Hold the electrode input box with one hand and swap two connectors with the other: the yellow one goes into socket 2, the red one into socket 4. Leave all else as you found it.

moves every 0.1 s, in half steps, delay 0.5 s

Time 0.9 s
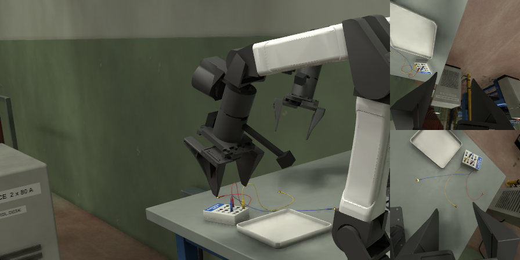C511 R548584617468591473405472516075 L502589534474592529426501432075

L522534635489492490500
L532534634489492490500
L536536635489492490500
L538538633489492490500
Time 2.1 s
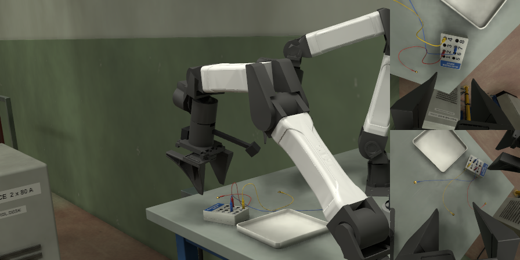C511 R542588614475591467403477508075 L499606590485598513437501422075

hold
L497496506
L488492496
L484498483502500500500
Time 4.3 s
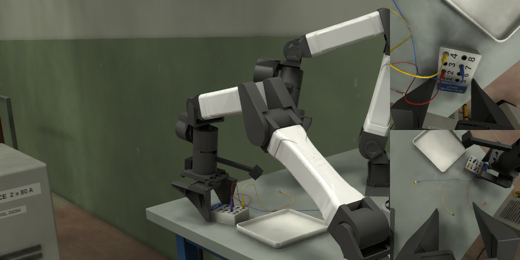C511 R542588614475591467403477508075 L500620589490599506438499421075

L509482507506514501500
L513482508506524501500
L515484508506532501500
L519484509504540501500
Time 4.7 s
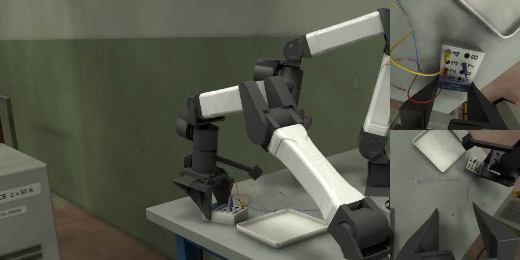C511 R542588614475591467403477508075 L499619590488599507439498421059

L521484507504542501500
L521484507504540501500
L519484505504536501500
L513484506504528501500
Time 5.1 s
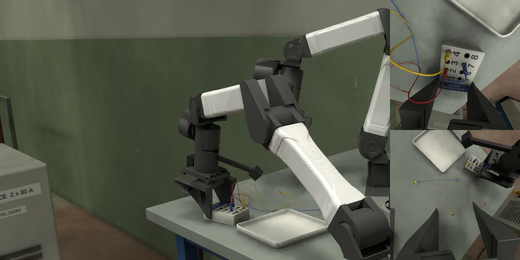C511 R542588614475591467403477508075 L501619591489599510430499428059

L509484505504520501515
L507482505
hold
L505486505504504501500
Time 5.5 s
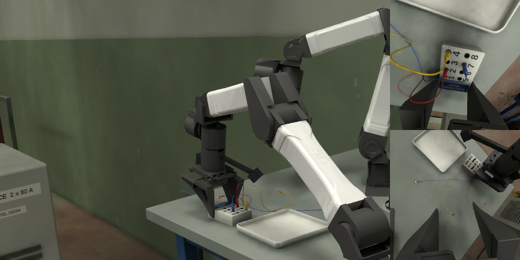C511 R542588614475591467403477508075 L504619591492599512416500446059

L506484503
L506462503
L506438503506502503500
L514414498513498508500
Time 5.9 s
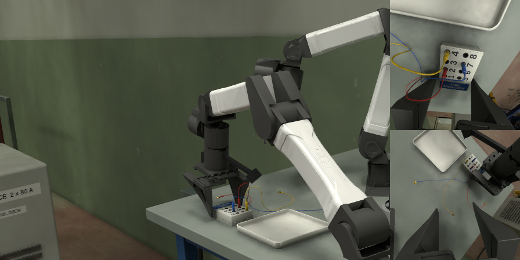C511 R542588614475591467403477508075 L504619592493599513412500452074

L522408491522492516500
L532416479529486523500
L537436467531482525460
L540454462529480525460
R498502498500498500500 L541464458529480525460
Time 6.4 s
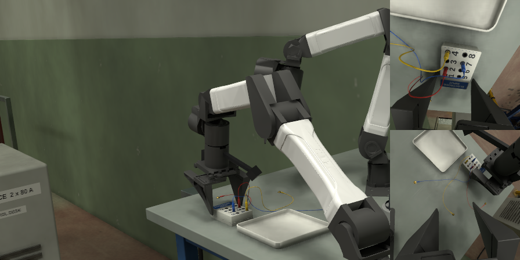C511 R542588614475591467403477508075 L505615591493599513412500452074

R485508492498492498500 L541466458531480525465
R466516485495484495500 L541464458532480527500
R443524475491474491500 L538462461532478527500
R426526470489468490500 L538468461530478527500
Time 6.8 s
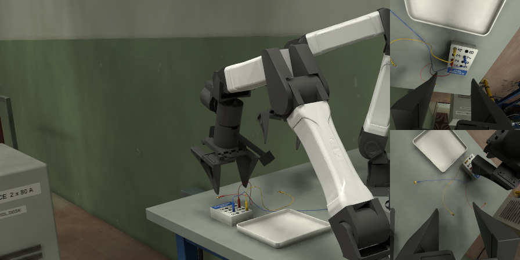C511 R542588614475591467403477508075 L510602588479594528416498445059

R414530465489464490500 L534476463529480525500
R413534462487462490500 L529486468527482520500
R415538461488462488500 L517500478520488515500
R419538461486462486500 L507512491513492510500
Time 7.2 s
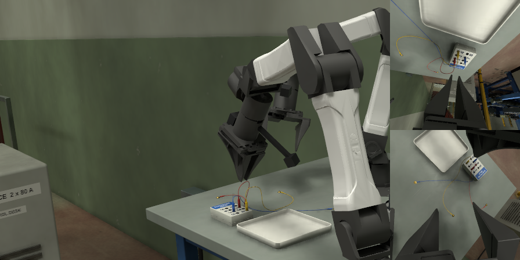C511 R540590613480591465402480504075 L516597582462583540423497436013

R421540460486462486500 L501514496
R421542460486462486500 L500506498
R429546463488466488500
R440546467489470490500
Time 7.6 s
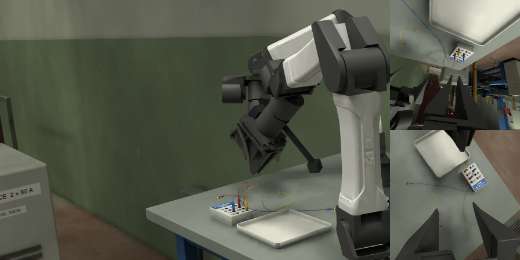C511 R526595607494590457402486485075 L522593576447570548431498427013

R462546472491478491500
R481544479
R494532487497494493500
hold
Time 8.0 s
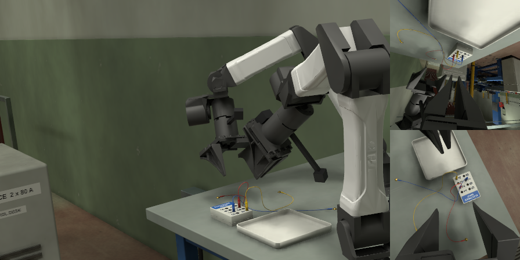C511 R512601601511586451407492465075 L522596576445568549433498426013

hold
hold
R498512486501496496500 L498508502502500500500
R495522477503496494500 L493522503500500500500
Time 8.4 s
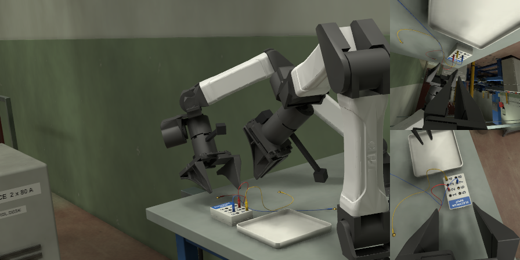C511 R506608598521584450411495455075 L522596576445568549433498426013

R498540471502496488500 L489534504
R502552472500498484500 L487544508500500500500
R503558478500500484500 L481554507500498500500
R504552486 L481558507
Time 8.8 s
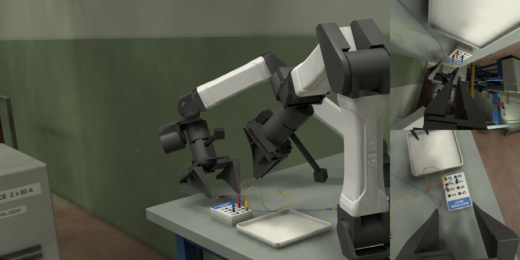C511 R506609597522584450411496454075 L522596576444568549433498426013

R501536492499500494500 L481554505500500500500
R501520494498500498460 L485544504500500498500
R503514494499500496460 L490534502
R503514496499500496460 L494526501500500500500
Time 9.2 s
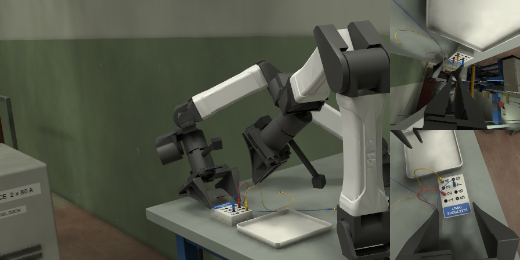C511 R506616593528582451412502453075 L520601577444567549433499426013

R503514496499500496490
R503512494500500498490
R503512494500500498490
L497512495
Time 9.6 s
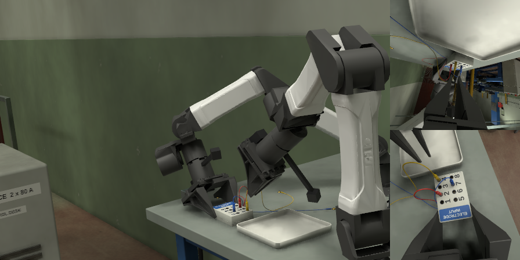C511 R506619592529582451412503453060 L517607578444567549434500425013

hold
hold
hold
L491508507500498500500
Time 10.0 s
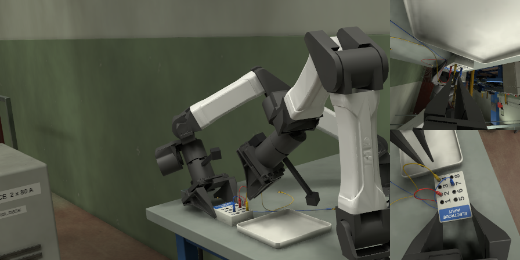C511 R506619592529582451412503453060 L517608579444566550434500425013

L485508516500496500500
L480518523
L480520527
L482516526504500501500
L485508520
L487502516
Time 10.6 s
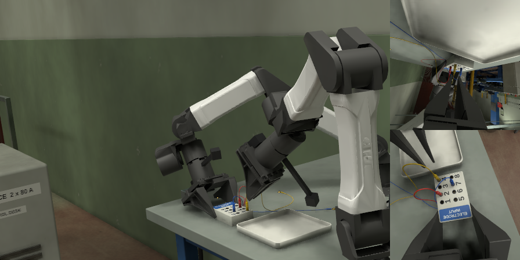C511 R506619592529582451412503453060 L516610579443566549434500425013

hold
hold
L494496511502500500487
hold
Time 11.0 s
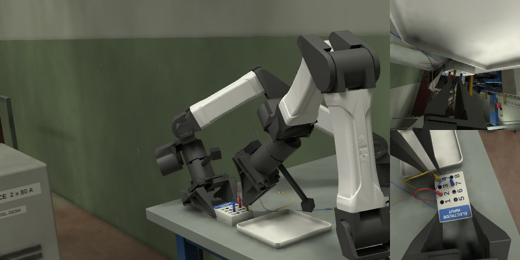C511 R506619592529582451412503453060 L514613581443567548435500424013

hold
hold
hold
hold
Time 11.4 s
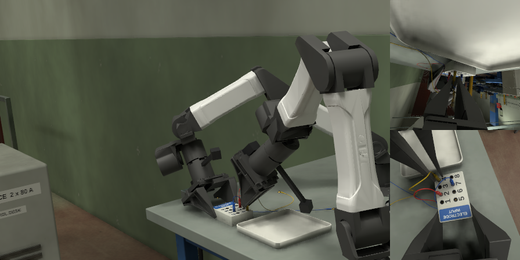C511 R506619592529582451412503453060 L514613582443567548435500424011

R492538515510498504500 L492480513506500503500
R478562535521496511500 L489462517511500506500
R468582550530494517500 L486446522515498508500
R460600563537492522500 L486432526519498511500
R454616576544490527500 L483422530520498513500
R446628585550490530500 L479414531522496514500
R446630587 L479412531
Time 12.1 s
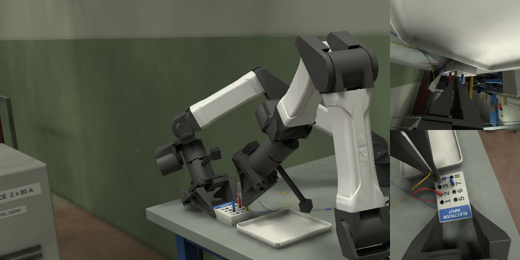C511 R505620593528583452412503453060 L514613582444567549435500424004

hold
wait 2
R448626585 L491474509
R456614574543490525500 L487494490500500500500
R465598559537490520500 L486514472491502495500
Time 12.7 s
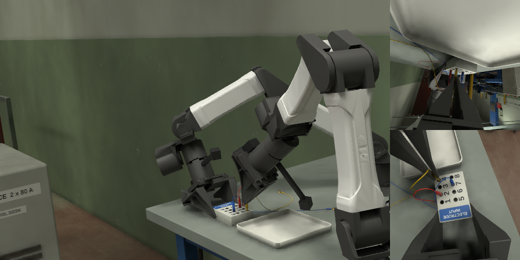C511 R505620594528583452412503453060 L513608583442564551435502424004

R475580545530492515500 L480532458485502492500
R487562530523492510500 L476542456483502491500
R495548519516494504500 L481536469
R500538510512494502500 L488526484494502497500
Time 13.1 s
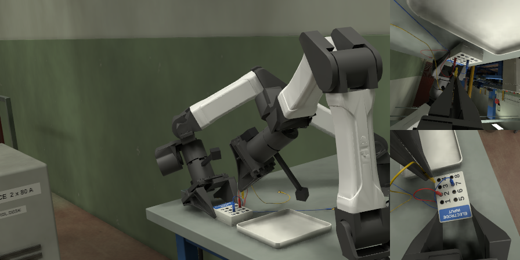C511 R505620593528583452412503453060 L512605585441561552436503424004

R501536508
R500536510512496502500 L499520494
hold
hold
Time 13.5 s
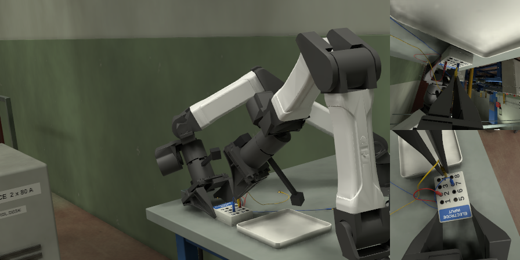C511 R505620593528583451412503453060 L508609580443566549435501424004

hold
hold
hold
hold
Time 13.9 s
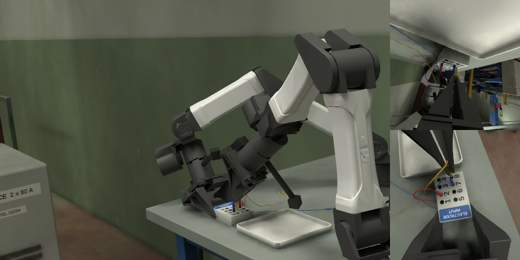C511 R505619593529583451412503453060 L508610579444567549435501424004

hold
hold
hold
L502518490494500497500
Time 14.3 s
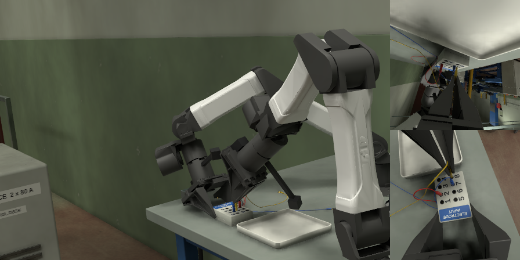C511 R505619593529583451412503453060 L508610579444567549435501424004

L504524486490502496500
L504526488
L501526492
L501530494
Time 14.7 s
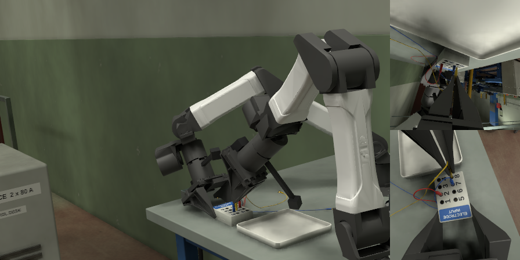C511 R505619593529583451412503453060 L508610579444567549435501424004

L501534494492500497500
L499534492
L499534492
hold
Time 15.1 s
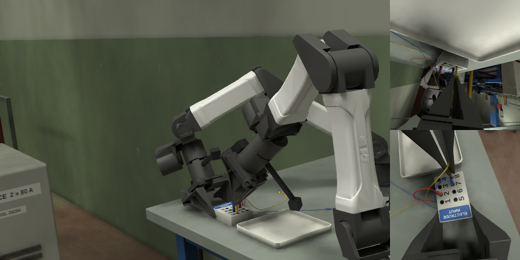C511 R505619593529583451412503453060 L508612579445568548434500425004

hold
L495532495494498499500
L490534498494496501500
hold
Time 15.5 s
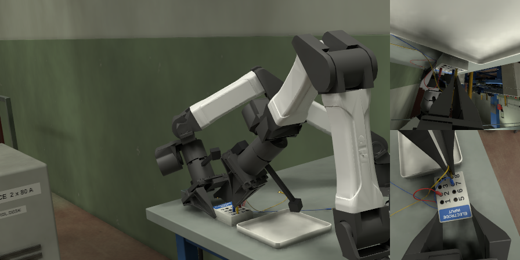C511 R505619593529583451412503453060 L508612579445568548434500425004

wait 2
L506548477489498492500
L519566454482500487500
L533592432471500479500
L546616410460502474500
L555630395450502470500
R500536512 L563644382444502467500
L568652371437504464500
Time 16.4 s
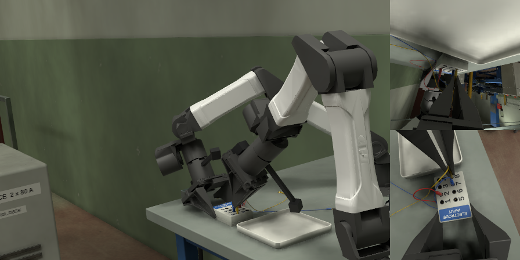C511 R505619593529583451412503453060 L508613579444568547435499424004

L574664360433504459500
L580674350428504456500
L582678349426504456500
L568648371437504462500
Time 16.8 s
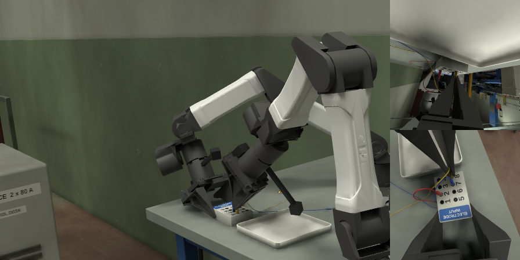C511 R505619593529583451412503453060 L508614578444568548435500424004

L554614397452502470500
L540586423465502478500
L526562447474502484500
L512532476487500492500
L500506498498500500500
L498500502500500500500
L496500501
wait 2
L498500502500500500510
L498500502500500500508
hold
L498498500
L505494495
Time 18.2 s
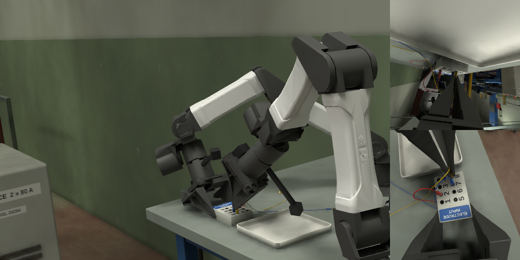C511 R505619593529583451412503453060 L508614579444567549435501424004

L512484490498498500500
L519464497500498502500
L526448512502498502500
L527458537
L521476550502500500500
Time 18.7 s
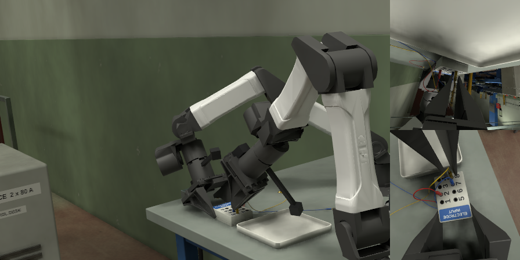C511 R505619593529583451412503453060 L509614579444567549435501424012

L513490549
L512486552
L514484551
L512484550514506498500
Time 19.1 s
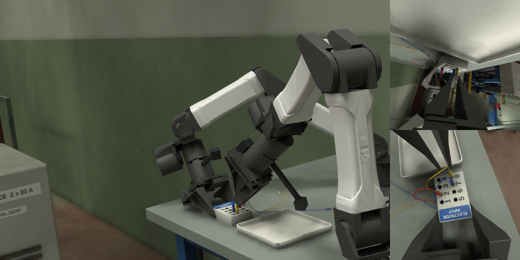C511 R505619593529583451412503453060 L512609579443568547436499423013

hold
hold
L512488524512506498500
L510488502508504499500
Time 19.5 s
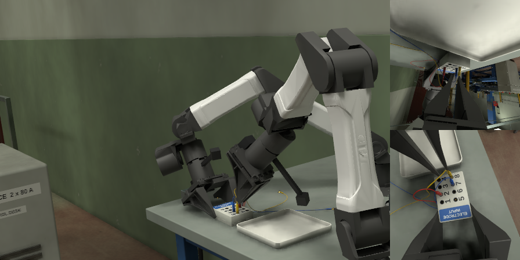C511 R505619593529583451412503453060 L512610580441570541438493422013

L513482492512506498500
L516476488519508497500
L514476490517508497500
L511482494512508498500
hold
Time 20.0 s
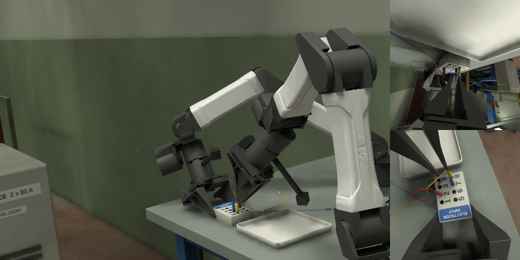C511 R505619593529583451412503453060 L512610579440570540438492422013

hold
hold
L503500509502500500500
L505504521500498500500
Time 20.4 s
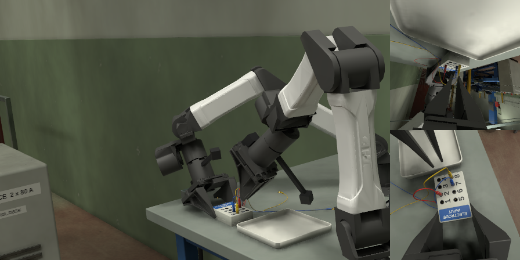C511 R505619593529583451412503453060 L514607577443568547435498424012

L500506538
L496504554504498503500
L490504549504500501500
L487504534
hold
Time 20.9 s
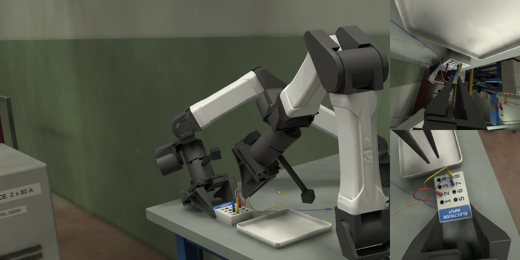C511 R505619593529583451412503453060 L515607577444567548434500425012

hold
hold
L501514504500500500500
L506532499
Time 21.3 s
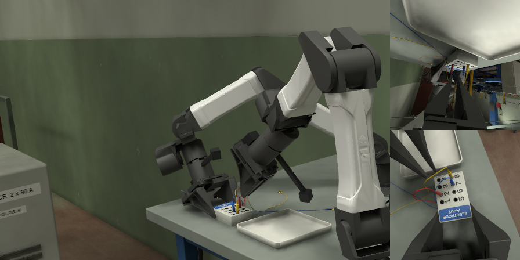C511 R505619593529583451412503453060 L514608584443567548435500424012

L501540496498498500500
L496540497498500500500
L488526510500500500500
L485512520
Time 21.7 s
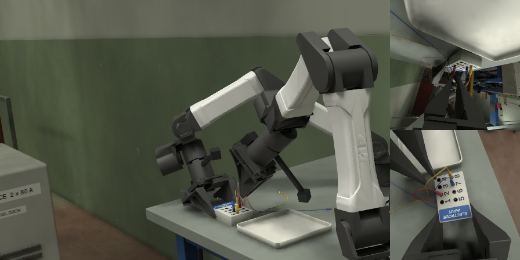C511 R505619593529583451412503453060 L514609585444567548435500424012

L483504516
L484498514498500500500
L486492510
L488492510
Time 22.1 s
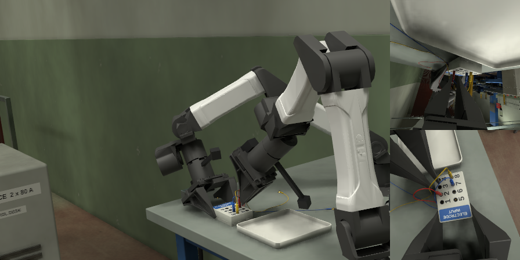C511 R505619593529583451412503453060 L513613585443567548435500424012

L488492510
hold
hold
L491494509504500503494
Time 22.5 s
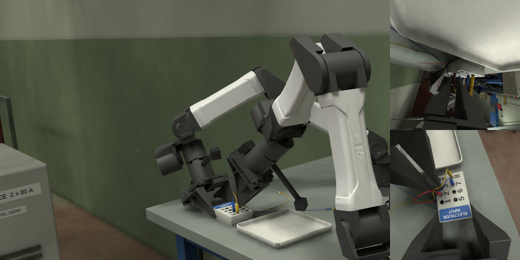C511 R505619593529583451412503453060 L512614587444568547435499424012

L491494509504500503494
hold
hold
hold
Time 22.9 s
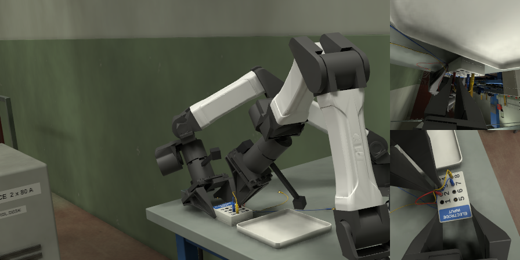C511 R505619593529583451412503453060 L511614587444568547435499424012

hold
hold
hold
hold
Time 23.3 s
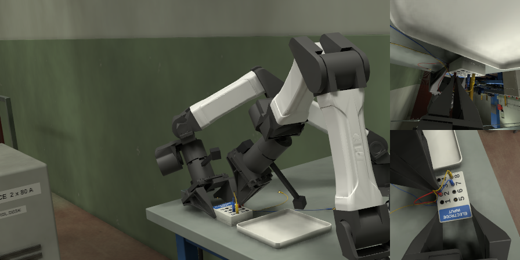C511 R505619593529583451412503453060 L511614587444568547435499424005

hold
hold
hold
hold
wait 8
